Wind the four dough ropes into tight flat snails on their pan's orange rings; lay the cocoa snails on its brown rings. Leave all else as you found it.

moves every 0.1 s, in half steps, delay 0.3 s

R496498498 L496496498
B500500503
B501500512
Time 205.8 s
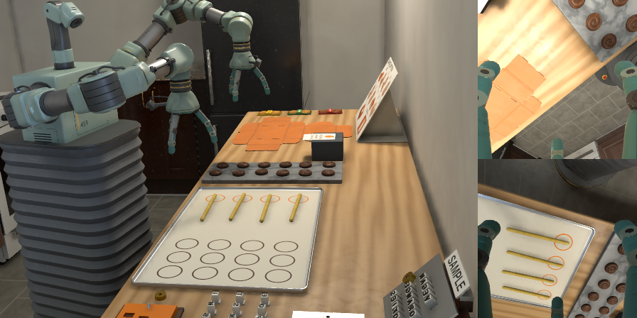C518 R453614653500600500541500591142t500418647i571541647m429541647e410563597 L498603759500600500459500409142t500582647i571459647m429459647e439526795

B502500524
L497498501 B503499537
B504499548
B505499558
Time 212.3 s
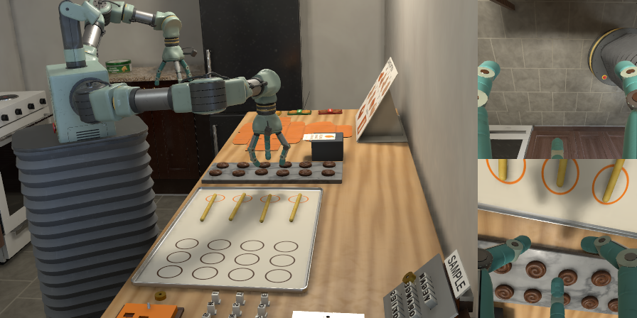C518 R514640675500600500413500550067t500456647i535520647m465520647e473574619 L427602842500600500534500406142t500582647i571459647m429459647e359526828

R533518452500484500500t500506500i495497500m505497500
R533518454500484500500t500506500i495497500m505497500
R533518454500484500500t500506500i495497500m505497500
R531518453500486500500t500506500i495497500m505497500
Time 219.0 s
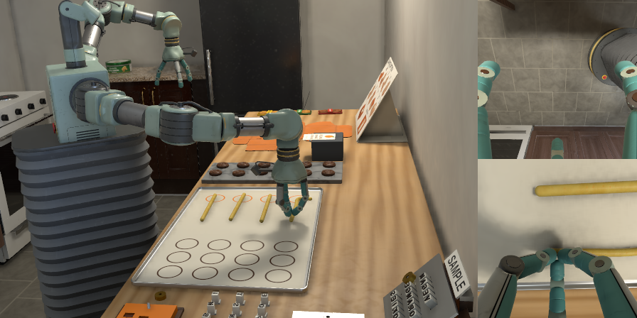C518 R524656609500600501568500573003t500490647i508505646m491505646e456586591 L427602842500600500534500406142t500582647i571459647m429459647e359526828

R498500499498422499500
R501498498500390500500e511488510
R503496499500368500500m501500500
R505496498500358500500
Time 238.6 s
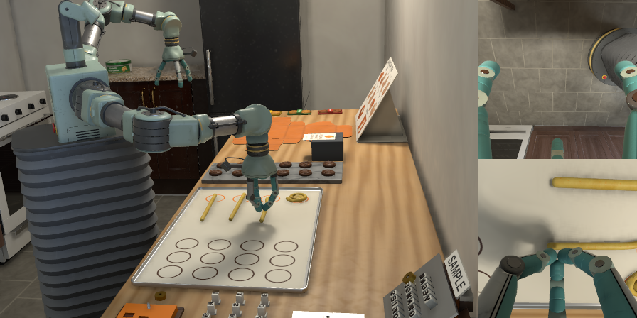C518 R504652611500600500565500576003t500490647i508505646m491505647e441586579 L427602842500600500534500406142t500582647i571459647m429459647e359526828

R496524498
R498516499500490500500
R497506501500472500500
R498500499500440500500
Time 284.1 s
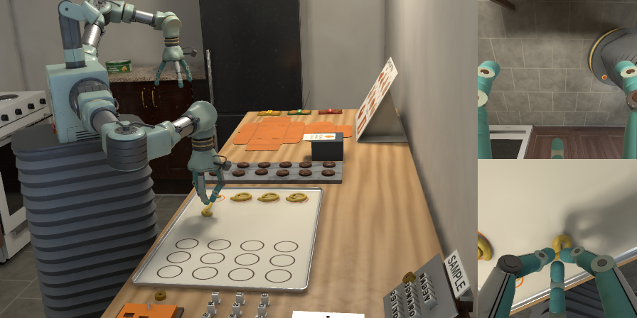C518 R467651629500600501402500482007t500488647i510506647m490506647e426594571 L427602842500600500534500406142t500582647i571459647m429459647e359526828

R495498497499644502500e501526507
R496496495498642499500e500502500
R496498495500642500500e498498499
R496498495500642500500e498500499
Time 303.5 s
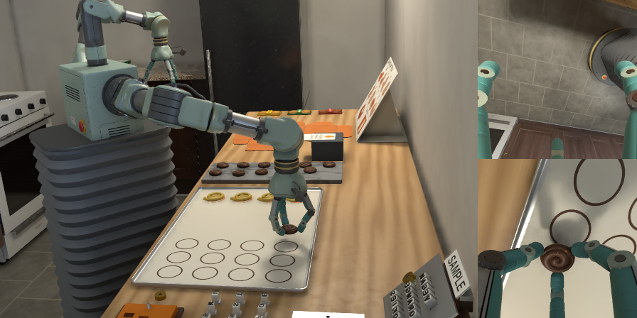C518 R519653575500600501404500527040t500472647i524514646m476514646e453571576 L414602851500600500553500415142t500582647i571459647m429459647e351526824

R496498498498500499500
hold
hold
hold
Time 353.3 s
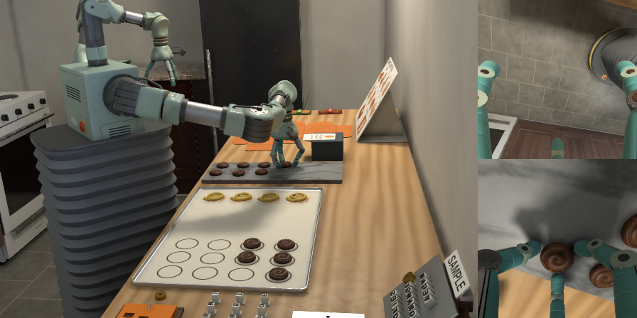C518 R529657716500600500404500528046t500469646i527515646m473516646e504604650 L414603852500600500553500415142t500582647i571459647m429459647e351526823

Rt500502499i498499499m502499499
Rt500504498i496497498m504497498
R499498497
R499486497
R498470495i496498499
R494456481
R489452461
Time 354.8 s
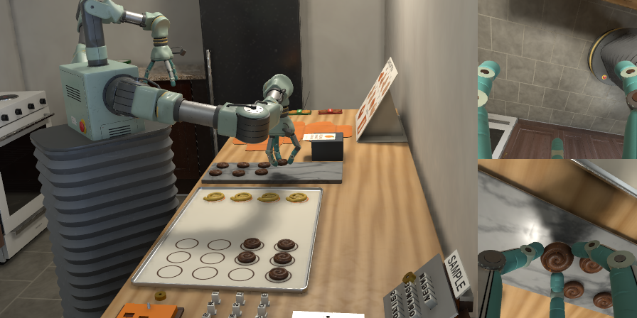C518 R523648693500600500404500528040t500472646i524514646m475514646e499598627 L414602852500600500553500415142t500582647i571459647m429459647e351526824

R458496322
R458496322
R457496321
R457496321
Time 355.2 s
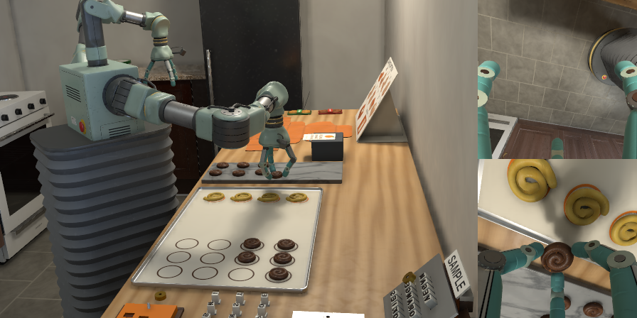C518 R517648663500600500404500528040t500473646i524514646m476514646e485592600 L414602852500600500553500415142t500582647i571459647m429459647e351526824

R458496322e375408432
R458496322e382422449
R458496322
R458498322
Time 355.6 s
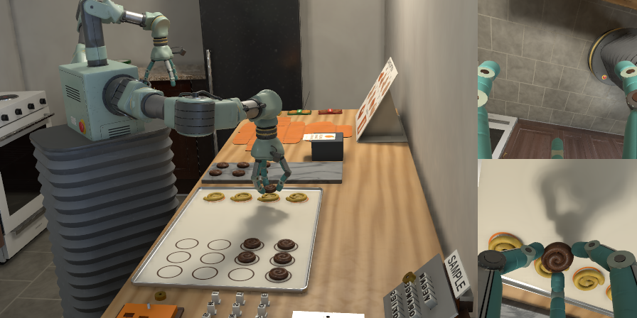C518 R510648634500600500404500528040t500473646i524514646m476515646e464577582 L414602852500600500553500415142t500582647i571459647m429459647e351526824

R458498322
R458498322
R458500322e437482488
R458506322e452498489
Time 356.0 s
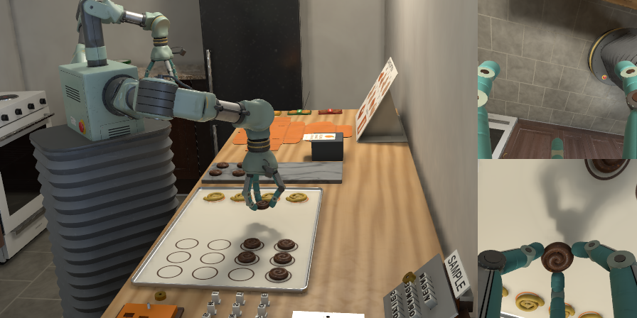C518 R504648604500600501404499528040t500473646i524514646m476515646e445565574 L414602852500600500553500415142t500582647i571459647m429459647e351526824

R458516322e467512490
R458524323e484522492
R461528339e496530494
R466528359
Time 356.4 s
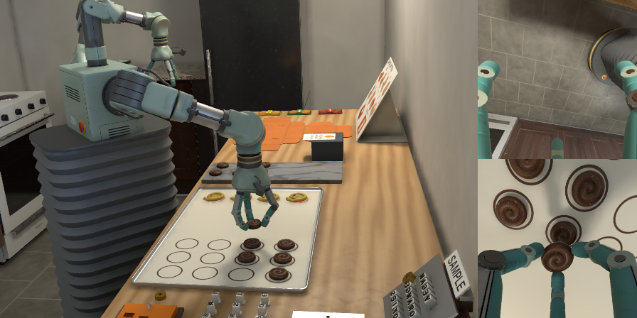C518 R497648575500600501404499528040t500473646i524514646m476515646e433560572 L414602852500600500553500415142t500582647i571459647m429459647e351526824

R475522400
R484516435
R491506469
hold
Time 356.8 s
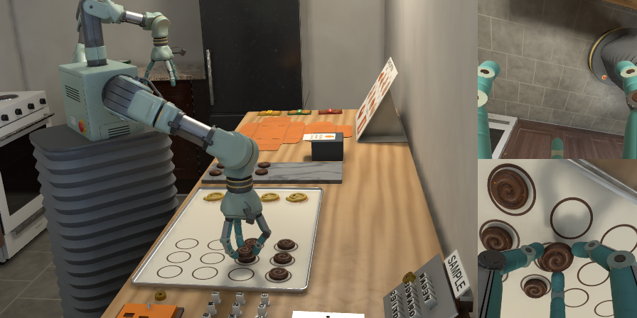C518 R491653548500600501404499528040t500473646i524514646m476515646e431565570 L414602851500600500553500415142t500582647i571459647m429459647e351526824

R496498498
hold
hold
hold
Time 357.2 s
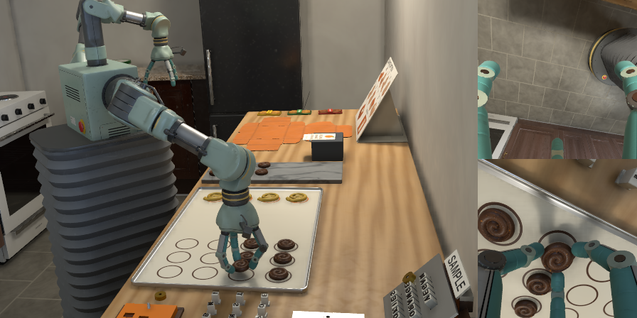C518 R489655539500600500404500528040t500473646i524514646m476515646e433568570 L414602851500600500553500415142t500582647i571459647m429459647e352526824

hold
hold
R498496504
hold
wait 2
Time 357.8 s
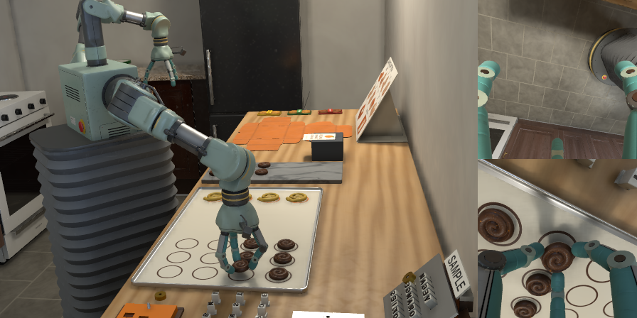C518 R489656539500600500404500528040t500473646i524514646m476515646e433568570 L414602851500600500553500415142t500582647i571459647m429459647e351526824

hold
R496506498t500502500i495498499m503497500
R496516498
R498520499
R498518499
Ri497499499m504499498
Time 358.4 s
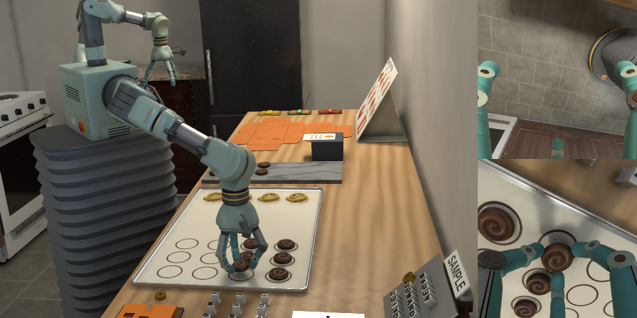C518 R489656539500600500404500528040t500473646i524514646m476514646e433568570 L414602851500600500553500415142t500582647i571459647m429459647e351526824

Rt500502499i498499499m503499499
Rt500501500i499500500m501500500
Rt500499500i501500500m499500500
Rt500497500i502501500m498501500
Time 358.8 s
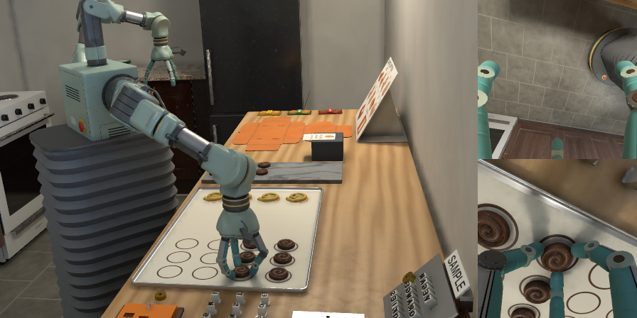C518 R489659539500600500404499528039t500473647i523514646m475514647e434570570 L414602851500600500553500415142t500582647i571459647m429459647e351526824

Rt500496500i503501500m497501500
Ri502501500
R497494501t500496500i503502500m497502500
R497478501t500495500i505503500m496503500
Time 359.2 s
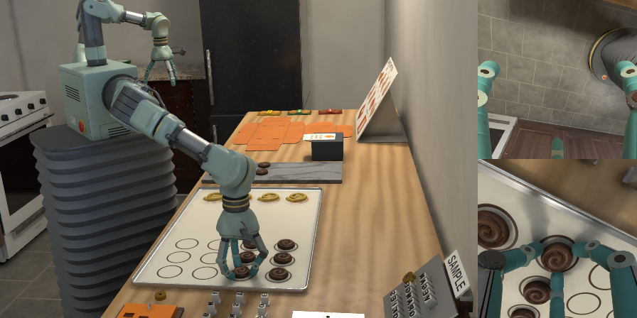C518 R489659539500600500404500528042t500471647i525515647m474514647e434570570 L414602852500600500553500415142t500582647i571459647m429459647e351526824

R498458504
R501440516
R501434537
R507446575500498500500e471460503
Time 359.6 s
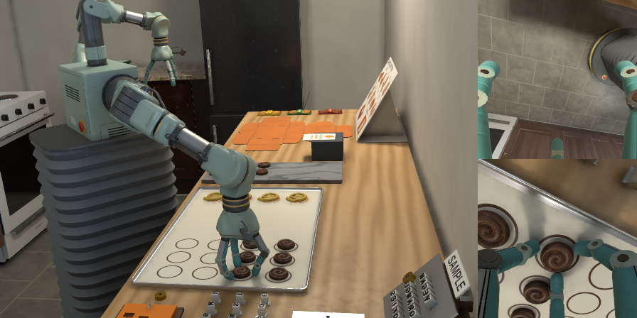C518 R489659539500600500404500528051t500466647i528517647m471516647e434569570 L414602851500600500553500415142t500582647i571459647m429459647e351526824

R510460613
R513478646500496500500
R516488663
R516496672e511486505
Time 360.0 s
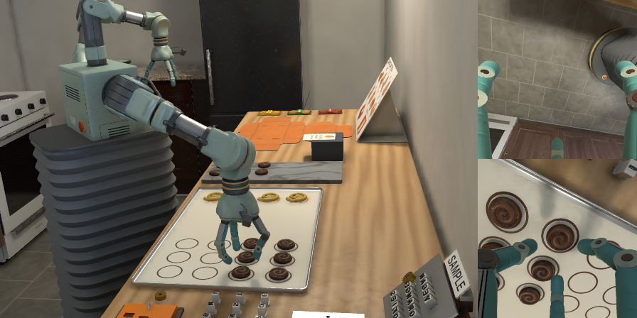C518 R490649544500600500404500528056t500464647i531519647m469518647e431563571 L414602851500600500553500415142t500582647i571459647m429459647e351526824

R516498675501498498500e524498506
R516498675e538508506
R516498675503496499500e555516508
R515498674e569526510
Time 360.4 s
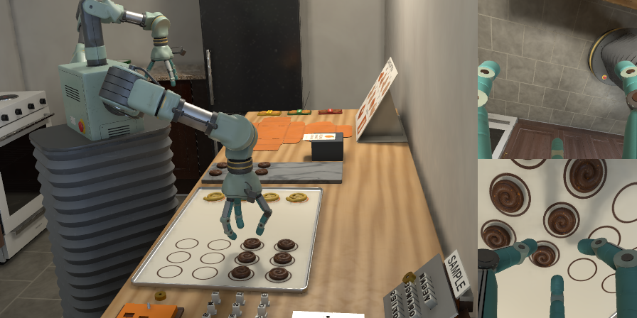C518 R493647569499600499403500526056t500464647i531519647m469518647e429558572 L414602852500600500553500415142t500582647i571459647m429459647e352526824

R516498675502498501500e585538514
R516498675500498500500e599550521
R516498675500498500500e612564530
R516498675e620580539
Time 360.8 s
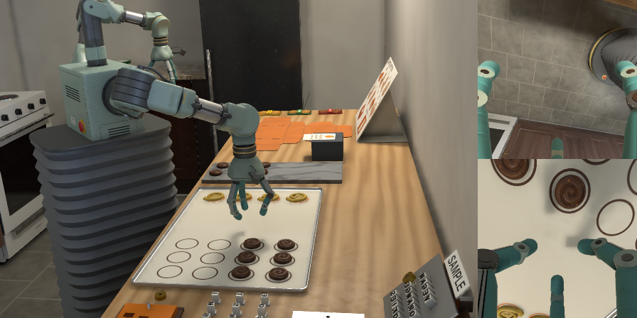C518 R496647598500600500403500524056t500464647i531519647m469518647e436560573 L414602852500600500553500415142t500582647i571459647m429459647e351526824

R515498674502498501500
R515498674
R516498675500498500500
R517498673501498498500
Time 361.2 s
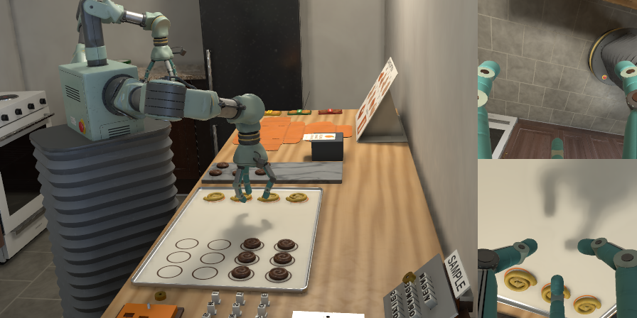C518 R499647627500600499403500523056t500464647i531519647m469518647e454569577 L414602852500600500553500415142t500582647i571459647m429459647e351526824

R516498675501496498500
R516500675
R515502674
R515502665500498500500
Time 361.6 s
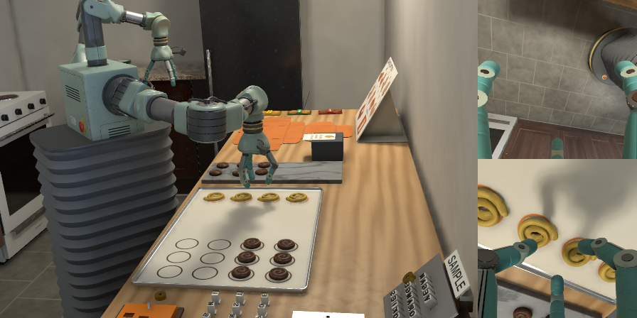C518 R502647655500600499402500522056t500464647i531519647m469518647e476587591 L414602852500600500553500415142t500582647i571459647m429459647e351526824

R513502650
R512502618
R507502582501498498500
R502500544
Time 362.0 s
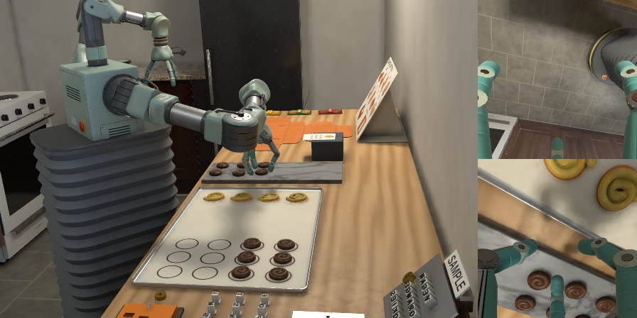C518 R505648684500600500402500520056t500464647i531519647m469518647e494600616 L414602852500600500553500415142t500582647i571459647m429459647e351526824

hold
hold
hold
hold
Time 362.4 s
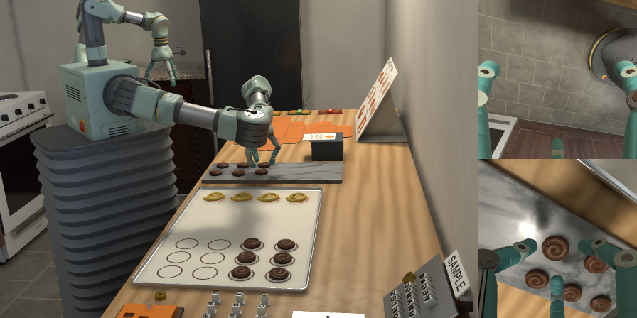C518 R507649701500600499402500519056t500464647i531519647m469518647e500602632 L414603852500600500553500415142t500582647i571459647m429459647e351526824

hold
hold
hold
R498498495
hold
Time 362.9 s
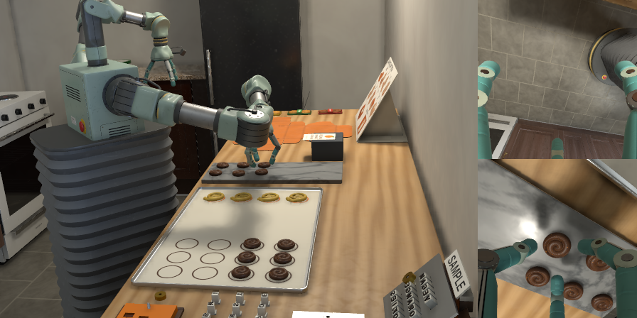C518 R507649701500600500402500519056t500464647i531519647m469518647e500602633 L414603852500600500553500415142t500582647i571459647m429459647e351526824

hold
hold
hold
R500510500
R499522502
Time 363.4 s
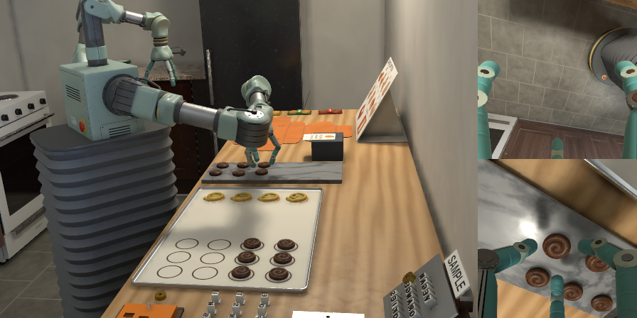C518 R507649701500600500402500519056t500464647i531519647m469518647e500602632 L414602852500600500553500415142t500582647i571459647m429459647e351526824

R499534502
R497538501t500504500i497498500m504498500
R500532500t500503499i497498499m504498499
R498526499t500504499i495497499m505497499
Rt500505500i496497500m505498500
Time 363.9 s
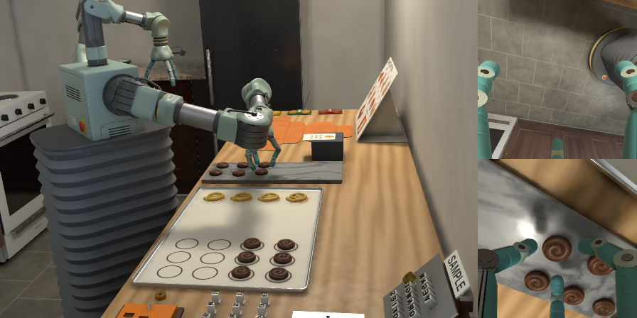C518 R507652701500600500402500519056t500464647i531519647m469518647e500604632 L414602852500600500553500415142t500582647i571459647m429459647e351526824

hold
Rt500504501i497498501m503498501
Rt500505500i496498500m504498500
Rt500500499i501500500m505497500
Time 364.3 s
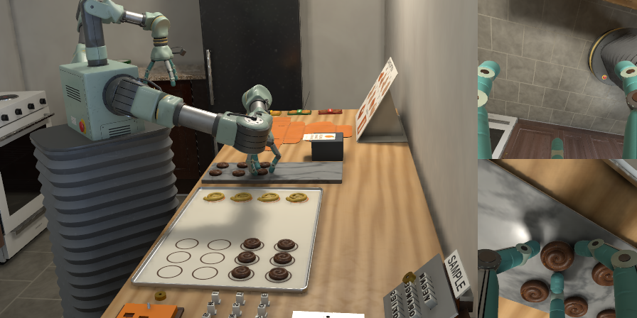C518 R507657702500600500402500519046t500468646i527516646m474515646e499607632 L414602852500600500553500415142t500582647i571459647m429459647e351526824

Rt500503499i497498499m504498499
Rt500504498i495497498m505497498
R499498497
R499486497t500504499
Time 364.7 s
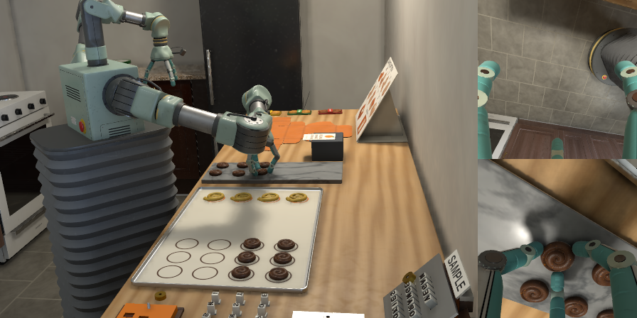C518 R507656702500600500402500519042t500472647i526515647m475515647e499607632 L414603852500600500553500415142t500582647i571459647m429459647e351526824

R498472495i496497499
R497456483
R497452462
R495458426
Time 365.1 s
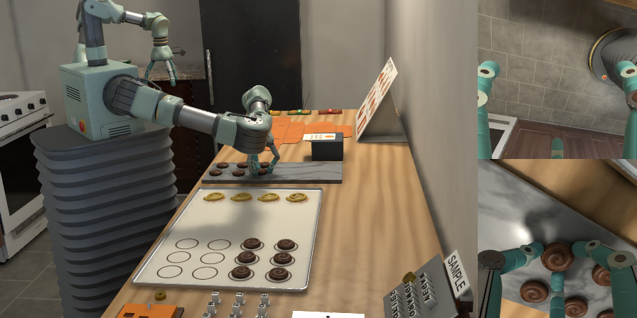C518 R507656702500600500402500519040t500472646i525515646m476514647e499607632 L414603852500600500553500415142t500582647i571459647m429459647e351526824

R492470388
R486482356
R482492338
R476496331
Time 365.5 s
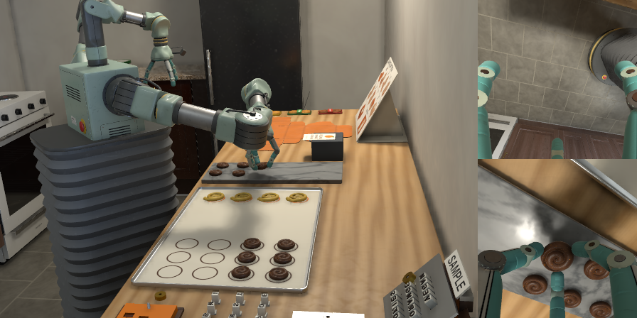C518 R507650697500600500402500519040t500472646i525514646m476514646e499602628 L414603852500600500553500415142t500582647i571459647m429459647e351526824

R473496329
R467496331499500502500
R465496332
R460496332
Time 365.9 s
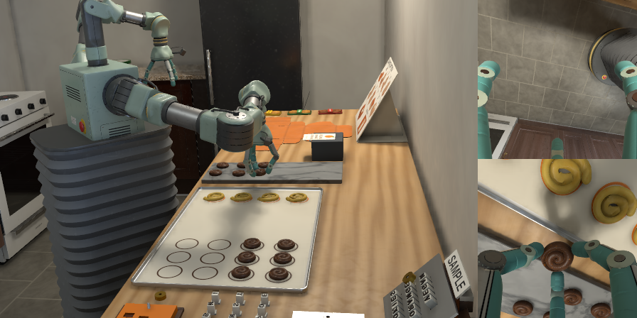C518 R505648672500600500402500519040t500472646i525514646m476514646e487596604 L414602852500600500553500415142t500582647i571459647m429459647e351526824

R458496332e361378420
R452496334e362390441
R449496335e362406454
R444502337e368420469
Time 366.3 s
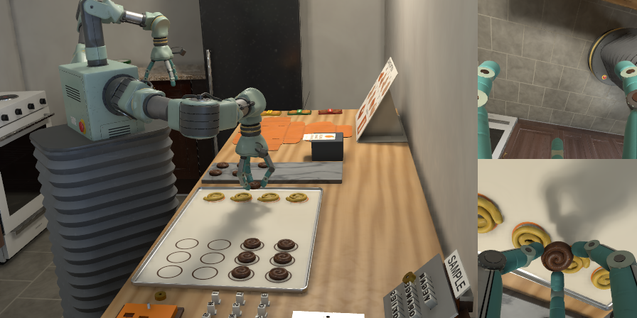C518 R499648644500600500402500519039t500473646i525514646m476514646e466578583 L414602852500600500553500415142t500582647i571459647m429459647e351526824

R441506338e376432479
R438516340e388450486
R436522344e402466490
R437526355e416478493
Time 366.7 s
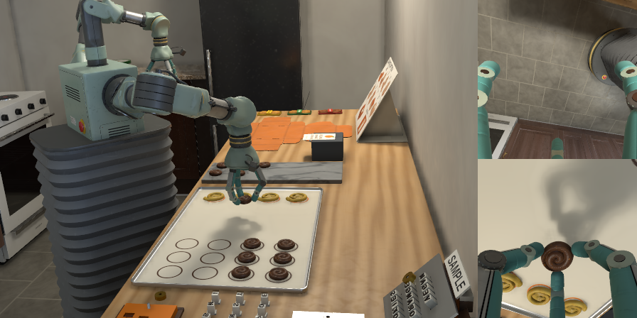C518 R491648617500600500402500519039t500473646i525514646m476514646e443561574 L414602852500600500553500415142t500582647i571459647m429459647e351526824

R443528374e433490495
R456524410
R470518444
R484510474
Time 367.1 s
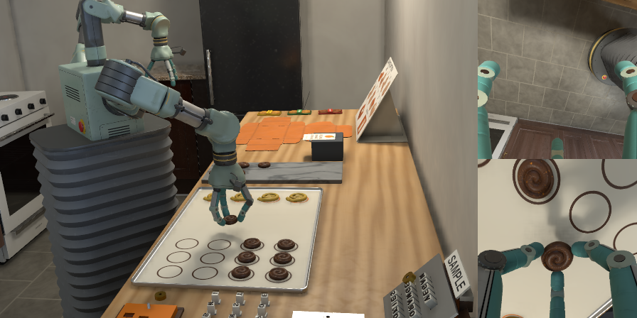C518 R481651591500600500402500519039t500473646i525514646m476514646e425554572 L414602852500600500553500415142t500582647i571459647m429459647e351526824

hold
hold
hold
hold
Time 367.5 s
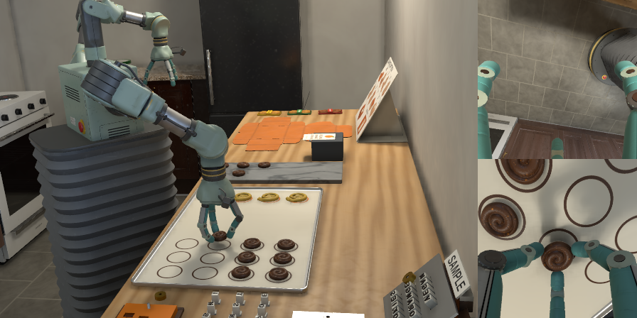C518 R476655579500600500402500519039t500473646i525514646m476514646e420554572 L414602852500600500553500415142t500582647i571459647m429459647e352526824

hold
Ri496499499
R499496502
hold
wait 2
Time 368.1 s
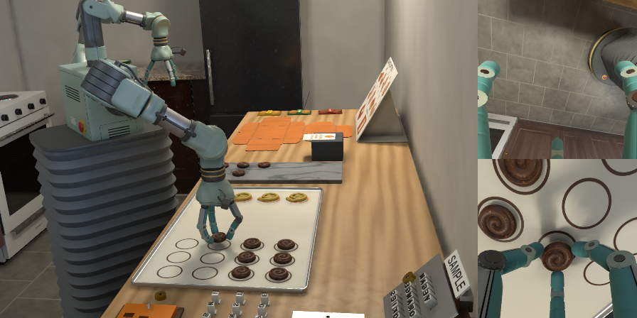C518 R475656579500600500402500519039t500473646i525514646m476514646e420554572 L414602852500600500553500415142t500582647i571459647m429459647e351526824

R498508499
R498518499
R498524499
R498520499
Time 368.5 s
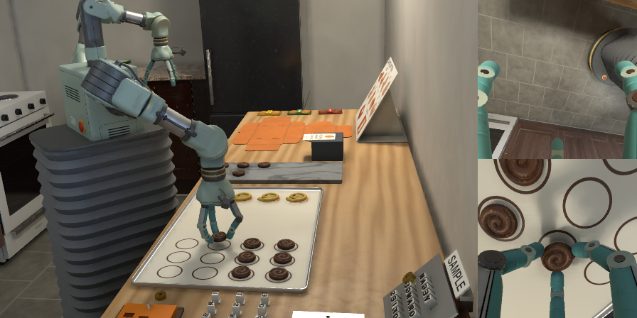C518 R476655579500600500402500519039t500473646i524515646m476514646e420554572 L414602852500600500553500415142t500582647i571459647m429459647e351526824

hold
Rt500502500i497498499m503499499
Rt500501500i499499500m501500500
Rt500499500i501500500m499500500
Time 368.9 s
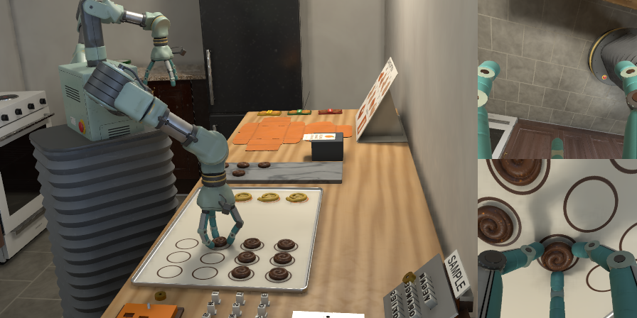C518 R476659579499600500402500519039t500473646i524515646m476514646e421556571 L414602852500600500553500415142t500582647i571459647m429459647e351526824

Rt500498500i502501500m498501500
hold
hold
R498494499t500497500i503502500m497502500
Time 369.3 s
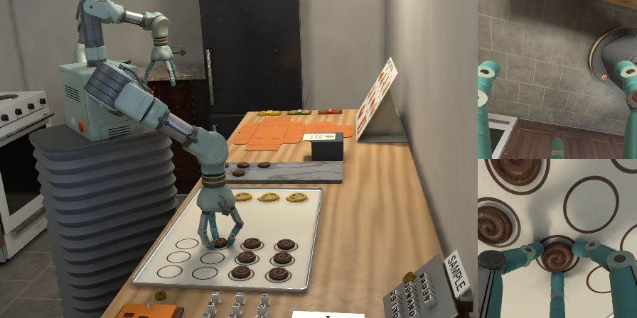C518 R476659579500600500402500519042t500471647i525515647m475514647e421556571 L414602852500600500553500415142t500582647i571459647m429459647e351526824

R498480499t500493500i505503500m494503500
R499460502m495503500
R504442513
R512436533
R529446566
R545460601500502500500e547500504
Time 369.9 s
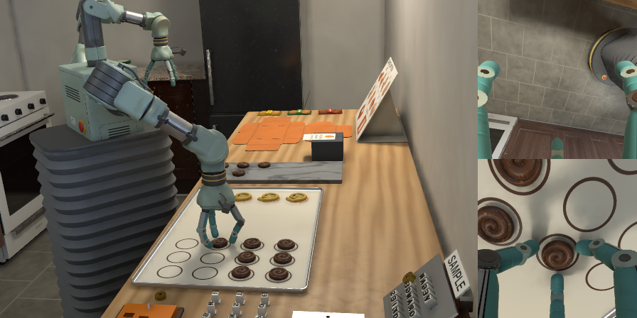C518 R476657579500600500402500519053t500465647i530518647m470517647e421555572 L414602852500600500553500415142t500582647i571459647m429459647e351526824

R557478630e578522502
R564490647501504498500
R564498656
R560500661
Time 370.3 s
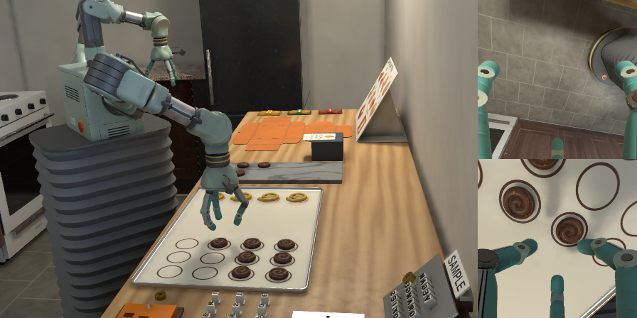C518 R480648587500600499402500519056t500464647i531518647m469518647e423551573 L414602852500600500553500415142t500582647i571459647m429459647e352526824

R556498663502502501500
R551498663502504501500
R548498666
R545498667501504498500
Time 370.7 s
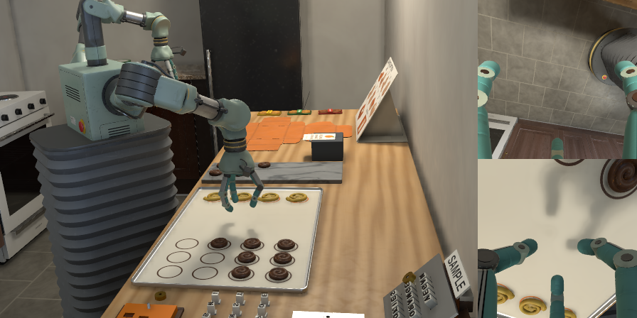C518 R491647612500600499402500521056t500464647i531518647m469518647e440558574 L414602852500600500553500415142t500582647i571459647m429459647e352526824

R541498667
R538498668
R533498669500502500500e631620634
R527496671500504500500
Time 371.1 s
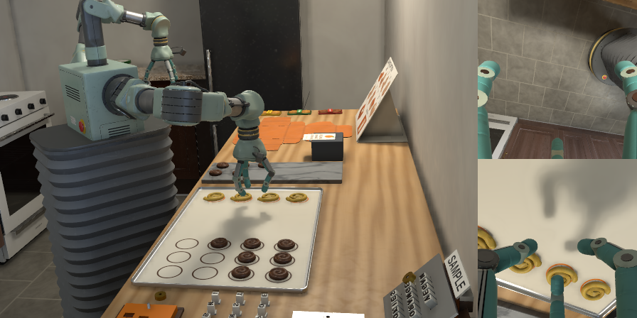C518 R499647640499600500403499523056t500464647i531518647m469518647e463574581 L414602852500600500553500415142t500582647i571459647m429459647e351526824

R525496672
R520498672
R516502672500502500500
R512502670e568516667
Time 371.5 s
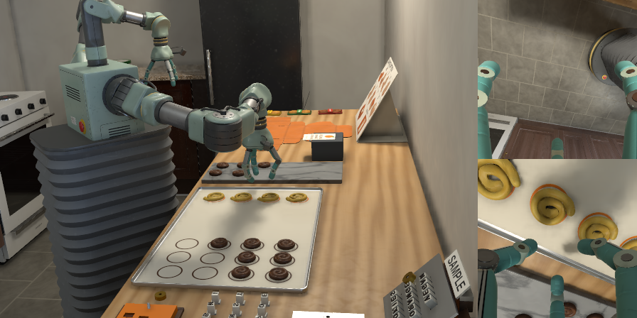C518 R506648667500600500403500524056t500464647i531518647m469518647e484595601 L414602852500600500553500415142t500582647i571459647m429459647e351526824

R509502664501504498500e553502660
R505502649e540488642
R502502615
R499502580
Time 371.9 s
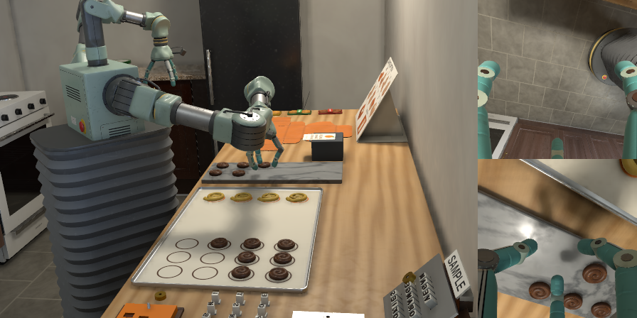C518 R509648696499600499403499526056t500464647i531518647m469518647e499602628 L414602852500600500553500415142t500582647i571459647m429459647e351526824

R499500542
hold
R499498502
hold
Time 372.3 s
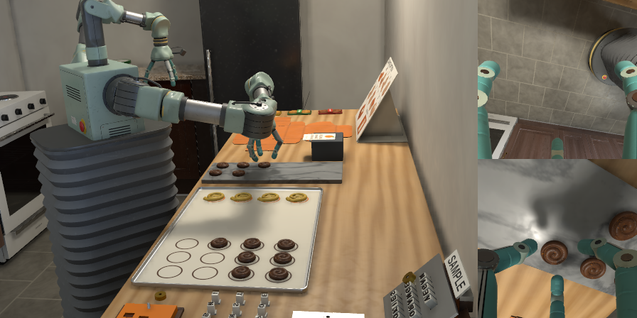C518 R510649717500600499404500527056t500464647i531518647m469518647e504601648 L414603852500600500553500415142t500582647i571459647m429459647e351526823

hold
hold
hold
hold
